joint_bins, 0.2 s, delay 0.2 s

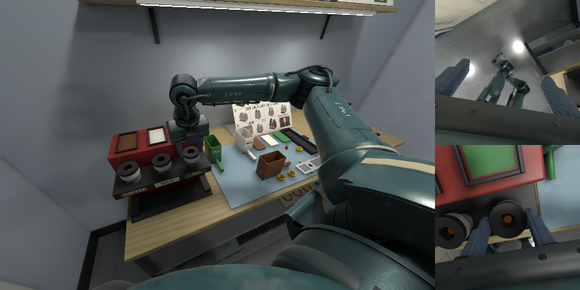R joints 104 45 -97 110 -90 87 75, 462 -185 213, 17 -4 -98, -20 -98 1, 54. L joints 148 78 -117 109 -69 114 -108, 339 400 350, 0 -1 -100, 64 -76 1, 110. Torso joints 389. Base. Head -34 38. Camera 101 -48 530, 65 -44 -61, -56 -83 0

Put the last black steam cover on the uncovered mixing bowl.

128 128 128 128 128 128 128 150 128 128 128 128 128 128 128 255 128 128 128 128 128 128
